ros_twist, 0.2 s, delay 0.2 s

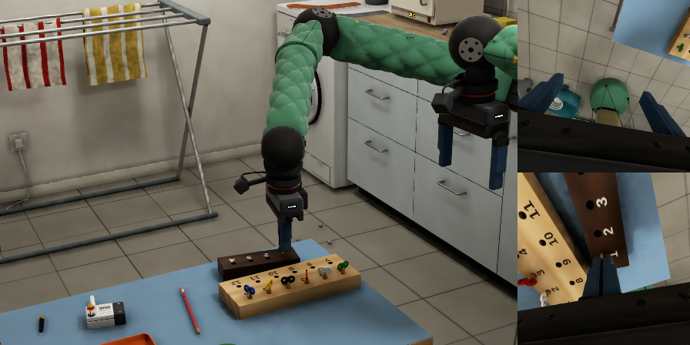R 842 -134 917, 0 0 -100, -24 -97 0, 2. L 709 243 1174, 0 0 -100, 0 -100 0, 110. Camera 1624 1231 1698, -44 -82 -37, -88 48 -3

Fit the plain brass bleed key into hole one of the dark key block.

right_twist: {linear: {x: 0.002, y: -0.001, z: 0.002}, angular: {x: 0.00, y: 0.00, z: 0.00}}
right_gripper: {position: 0.027}
left_twist: {linear: {x: 0.000, y: 0.000, z: 0.000}, angular: {x: 0.00, y: 0.00, z: 0.00}}
left_gripper: {position: 0.110}
